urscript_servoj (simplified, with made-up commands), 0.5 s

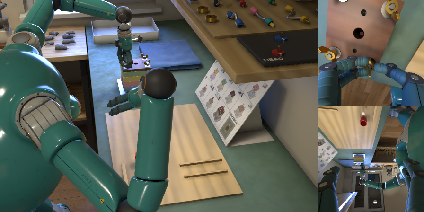R joints 41 66 39 128 131 -102 -105, 302 -243 332, 8 76 -64, -100 10 -1, 126, tips 0 -75 146, 12 74 147, -12 74 147. L joints 117 91 -102 98 -75 75 -61, 497 398 128, 0 0 -100, 2 -100 0, 7, tips 0 14 129, 12 -10 131, -12 -10 131. Torso joints 417. Base. Camera -23 -1096 877, 35 78 -52, 91 -42 0
right: servoj([0.7196, 1.1565, 0.6828, 2.2330, 2.2935, -1.7753, -1.8335])
right: rq_move(0)
right: set_thumb([0.000, -0.075, 0.146])
right: set_index([0.012, 0.074, 0.147])
right: set_middle([-0.012, 0.074, 0.147])
left: servoj([2.0348, 1.5856, -1.7735, 1.7065, -1.3098, 1.3175, -1.0646])
left: rq_move(241)
left: set_thumb([0.000, 0.014, 0.129])
left: set_index([0.012, -0.010, 0.131])
left: set_middle([-0.012, -0.010, 0.131])
set_torso([0.417])
set_base([0.000, 0.000, 0.0000])

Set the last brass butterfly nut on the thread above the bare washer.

left: rq_move(221)
left: set_thumb([0.000, 0.018, 0.129])
left: set_index([0.012, -0.015, 0.131])
left: set_middle([-0.012, -0.015, 0.131])
